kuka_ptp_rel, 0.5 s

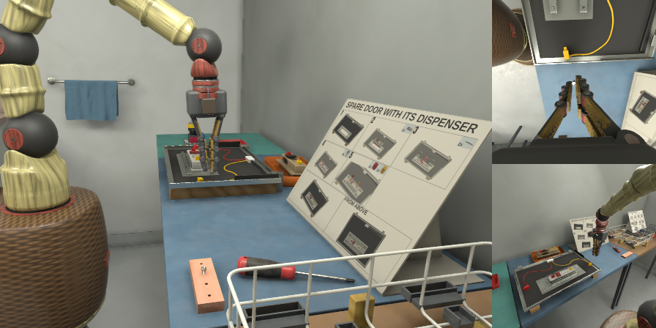R joints 18 -6 27 100 1 56 67, 493 -151 72, 4 -1 -100, 100 8 4, 7. Torso joints 80. Camera 431 -1037 301, 17 95 -25, 99 -17 2

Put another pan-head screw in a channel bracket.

PTP_REL {A1 -14.76, A2 -2.08, A3 0.43, A4 2.19, A5 -0.89, A6 -1.48, A7 15.26}
GRIP(0.3)
